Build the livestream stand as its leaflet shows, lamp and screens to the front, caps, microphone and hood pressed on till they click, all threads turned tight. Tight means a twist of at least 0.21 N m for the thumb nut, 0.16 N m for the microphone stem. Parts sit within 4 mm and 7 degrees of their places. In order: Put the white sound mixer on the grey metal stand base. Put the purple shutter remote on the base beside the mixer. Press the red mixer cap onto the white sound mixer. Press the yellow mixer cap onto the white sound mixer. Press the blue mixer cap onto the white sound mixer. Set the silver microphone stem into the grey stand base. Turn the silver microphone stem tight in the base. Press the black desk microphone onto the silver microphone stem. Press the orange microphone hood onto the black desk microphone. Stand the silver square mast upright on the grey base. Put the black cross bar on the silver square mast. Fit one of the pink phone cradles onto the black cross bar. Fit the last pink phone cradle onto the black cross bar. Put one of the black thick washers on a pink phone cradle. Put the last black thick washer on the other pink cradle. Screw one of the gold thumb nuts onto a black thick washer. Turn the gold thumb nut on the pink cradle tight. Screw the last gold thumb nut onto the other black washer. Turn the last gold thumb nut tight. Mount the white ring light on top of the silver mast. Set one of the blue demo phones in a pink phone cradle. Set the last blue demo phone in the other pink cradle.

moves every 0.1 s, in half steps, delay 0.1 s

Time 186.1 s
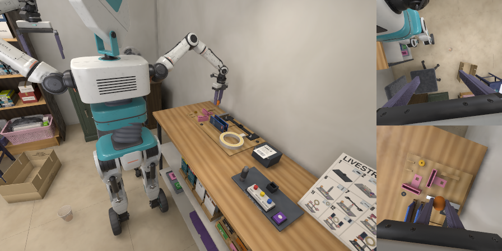C534 R569647549500600501579499561035e508539543 L314565493500600500412500453128e304520422

R487458444
R491472464498502501500
R495488482
R500498496498502501500
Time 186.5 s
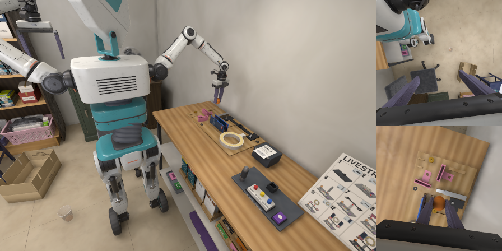C534 R566639538500600501581500559035e504530540 L314565493500600500412500453128e304520422

hold
hold
B499500500
B491500499
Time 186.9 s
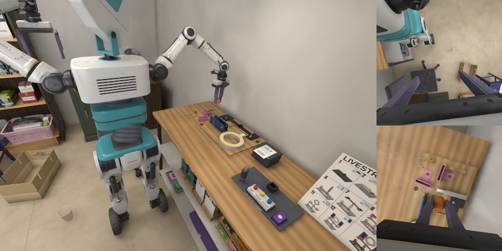C534 R566639538499600500582500558035e504531540 L314565493500600500412500453128e304520422

B477500498
B463500498
B452500497
B446500496
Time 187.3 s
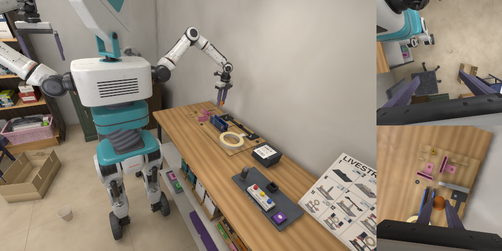C534 R572639527499600500582500557035e508531532 L320566483500600500412500453128e308520414

B446500496
B453500497
R498500501 B464500498
B478500499
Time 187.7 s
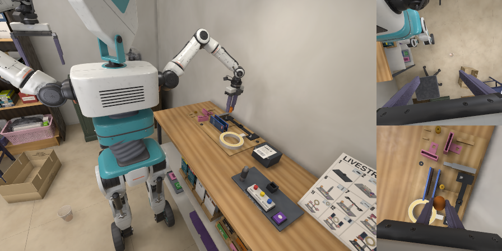C534 R584639504499600501583500557035e520531510 L331565463500600500411500454128e319520395

B493500498
B501500490
B502500476
R502500499 L501500502 B501500462
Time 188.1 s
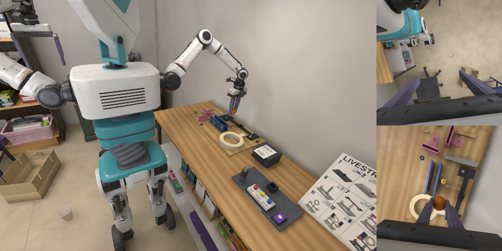C534 R587639498500600500584500555035e524531504 L333566463500600500410500456128e321520391

R503500494 B500500450
L503500501 B499500440
B499500434
R502502499 B499500430
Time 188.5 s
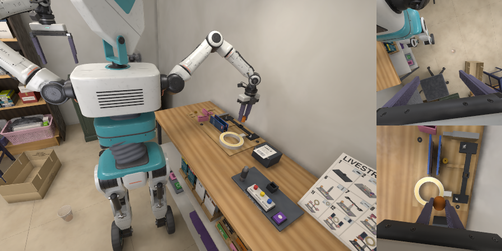C534 R598639471499600500592500540035e536531490 L342566479500600500404500472128e318520409

B500500430
R500500500 B500500433
R499498501499500499500 B500500440
B500500449
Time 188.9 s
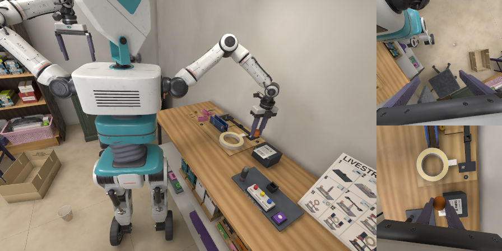C534 R606639435499600501598501520035e549531466 L358566497500600500400500493128e319520434

R500500500 B500500461
R502500501 B500500474
R501500503 L498500499 B500500488
R498500503
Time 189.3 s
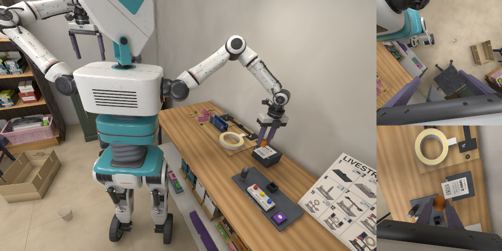C534 R607639417500600500600500509035e554531451 L367565505500600500400500504128e322520448

hold
hold
L500500500
hold
hold
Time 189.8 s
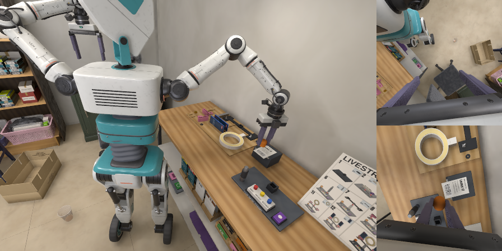C534 R607639417500600500600500509035e554530451 L366565505500600500400500503128e322520448

R485500486500502500500
R469500468500504500500
R453498448500506500500
R439498432500510500500
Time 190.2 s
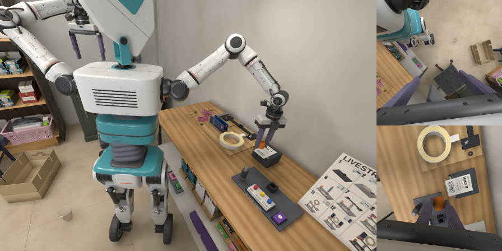C534 R602639412500600500600500507035e553529450 L366566505500600500400500503128e322520448

R430500424500510500500
R428502424499510502500
R433512430499510502500
R444524440499508502500e508498458
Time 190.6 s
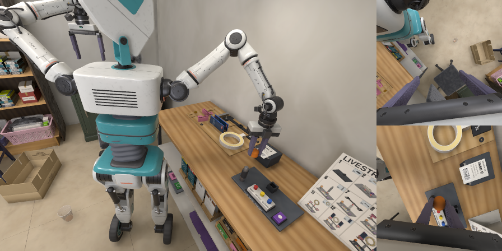C534 R587639396500600500600500499035e552525443 L366566505500600500400500503128e322520448

R469532463
R490534486
R498522499
hold
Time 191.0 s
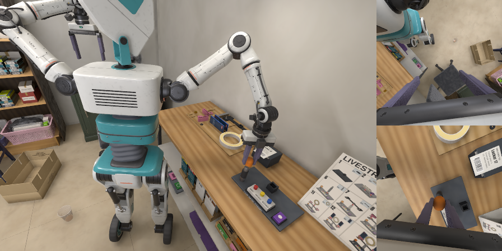C534 R581646389499600500600501496035e554526436 L366566505500600500400500503128e322520448

R500500500
hold
hold
hold
hold
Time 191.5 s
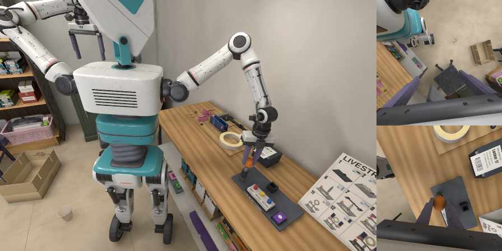C534 R581646389500600500600500496035e555526436 L366566505500600500400500503128e322520448

R500508500
R501516498501502498500
R501518498
R498516499500500500500
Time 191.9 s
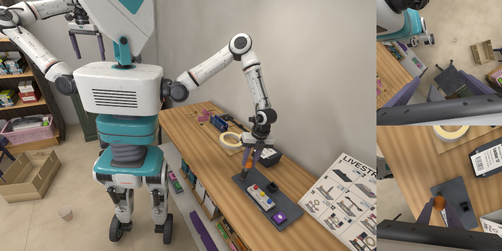C534 R581649389500600500600500496035e556527435 L366566505500600500400500503128e322520448

R499516502
R500514500
R500512500
R500512500
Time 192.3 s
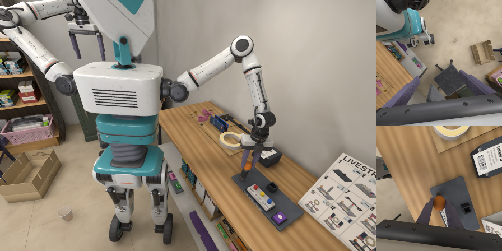C534 R581652389500600500600500496035e557529434 L366566505500600500400500503128e322520448

R500512500
R500510500
R500510500
R500512500
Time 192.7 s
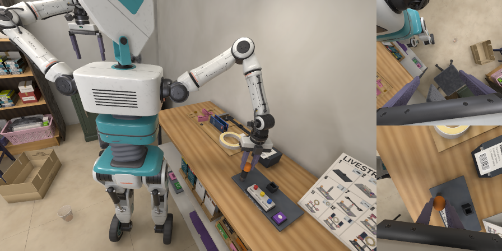C534 R581654389500600500600500496035e558530433 L366566505500600500400500503128e322520448

R500512500
R500510500
R500510500
R500514500
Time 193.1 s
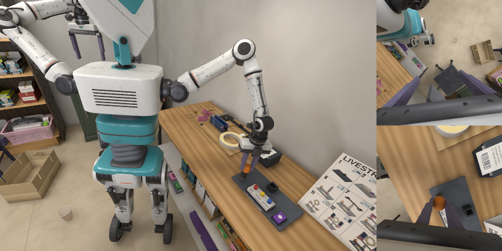C534 R581656389500600500600500496035e559531432 L366566505500600500400500503128e322520448

R500518500
R500522500
R500526500
R500528500
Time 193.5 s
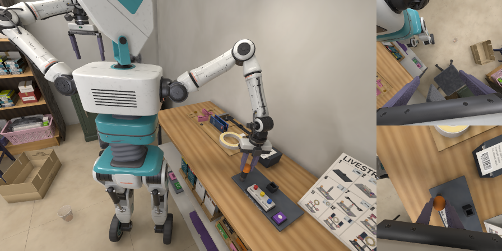C534 R581657389500600500600500496035e559532431 L366566505500600500400500503128e322520448

R500530500
R500532500
hold
R500530500
R500524500
R500518500
R500512500
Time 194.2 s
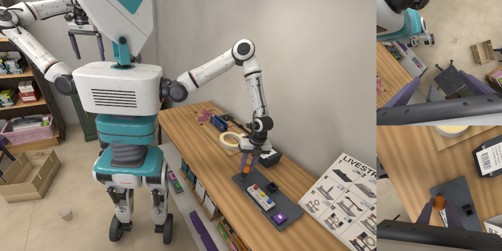C534 R581657389501600500600499496035e559532431 L366566505500600500400500503128e322520448

R500506500
hold
hold
hold
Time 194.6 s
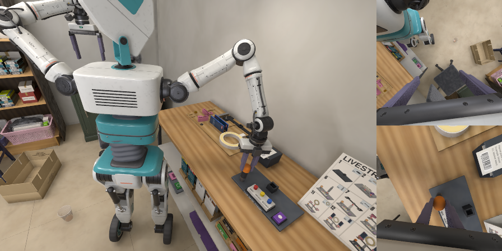C534 R581657389500600500600500496035e559532432 L366566505500600500400500503128e322520448

R500500500
hold
hold
hold
R500500500500500500512
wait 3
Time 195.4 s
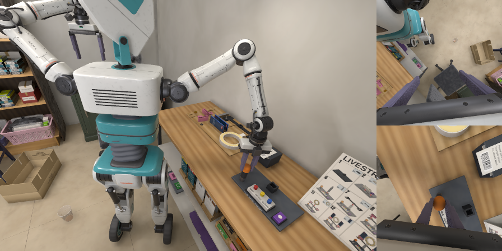C534 R581657389500600500600500496035e559531432 L366565505500600500400500503128e322520448

hold
hold
R500496500
R500482500
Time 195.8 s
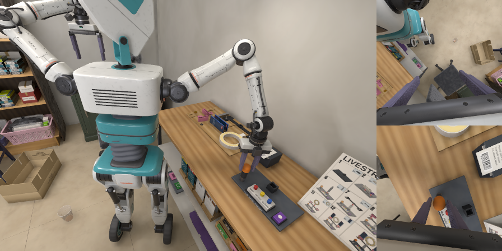C534 R581656389500600500600500496047e559531432 L366565505500600500400500503128e322520448

R502462501
R502438504500502500500
R507430512501508498500
R514446526501516496500
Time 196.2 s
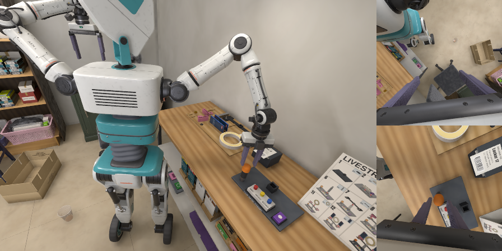C534 R582646390501600500600499494047e556527436 L366565505500600500400500503128e322520448

R518470531502520494500
R517488525502516494500
R511498517501510496500
R505500508
